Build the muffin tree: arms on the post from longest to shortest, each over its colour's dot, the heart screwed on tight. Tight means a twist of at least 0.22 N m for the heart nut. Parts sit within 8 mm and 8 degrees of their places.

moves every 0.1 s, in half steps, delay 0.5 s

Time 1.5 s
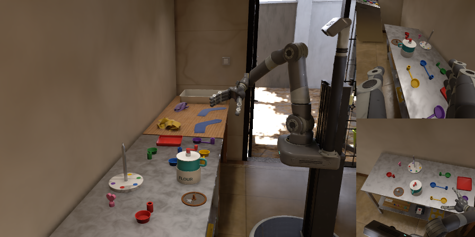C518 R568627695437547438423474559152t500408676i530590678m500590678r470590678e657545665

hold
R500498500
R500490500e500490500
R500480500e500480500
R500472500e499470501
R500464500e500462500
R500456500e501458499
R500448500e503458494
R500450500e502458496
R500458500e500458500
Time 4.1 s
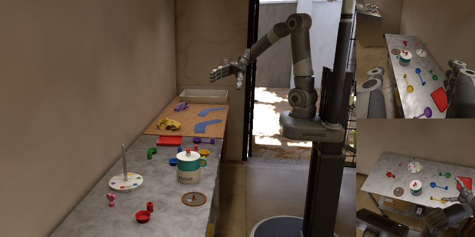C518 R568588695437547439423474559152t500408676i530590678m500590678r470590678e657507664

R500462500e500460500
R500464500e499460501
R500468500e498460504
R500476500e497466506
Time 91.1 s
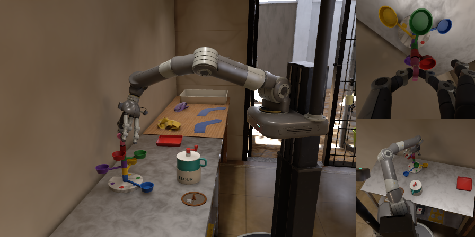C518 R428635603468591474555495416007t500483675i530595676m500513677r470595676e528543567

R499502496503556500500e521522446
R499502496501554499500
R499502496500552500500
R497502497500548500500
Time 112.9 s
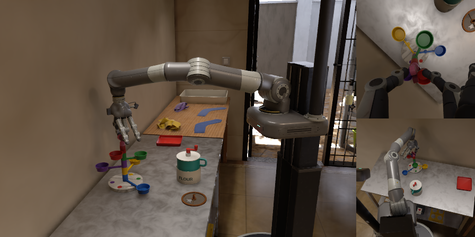C518 R427636602501600499557499418033t500471676i530626656m500527678r470624657e521555576

R506456500500500508500
R514436498499500514500
R526434499500500518500
R540446499500500521500
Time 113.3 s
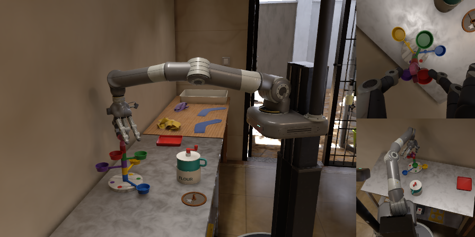C518 R427636602501600500557499418067t500454676i530625657m500545678r470625657e521555576

R551458500502500523500
R557464500500500524500
R562468500500500524500
R550476501500502518500
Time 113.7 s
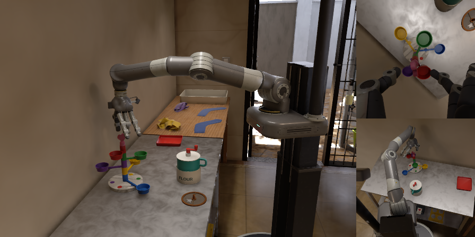C518 R429627603494600499557502418074t500450676i530625657m500548678r470625657e525546571

R531486502502502511500
R513496502501500504500
hold
hold
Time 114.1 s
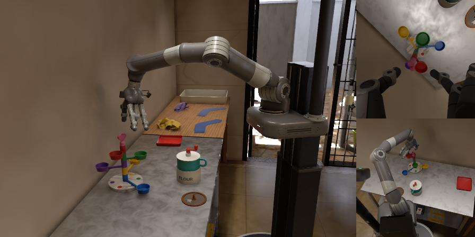C518 R438617602476597499556512418074t500450676i530625657m500548678r470625657e540531557

hold
hold
hold
hold
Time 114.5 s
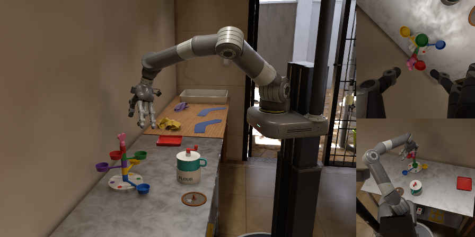C518 R446613603466594499553519418074t500450676i530625657m500548678r470625657e550524551

hold
hold
hold
hold
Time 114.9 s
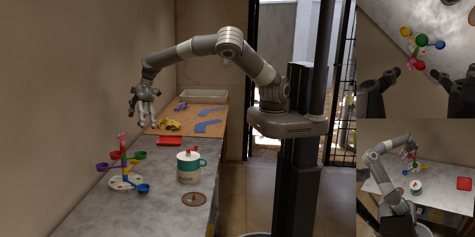C518 R446613603466594499554519418074t500450676i530625657m500548678r470625657e550524551

hold
hold
hold
hold
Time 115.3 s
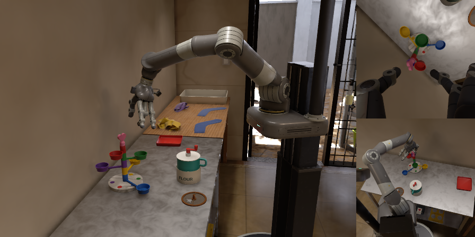C518 R446613603466594499554518418074t500450676i530625657m500548678r470625657e550524551

done
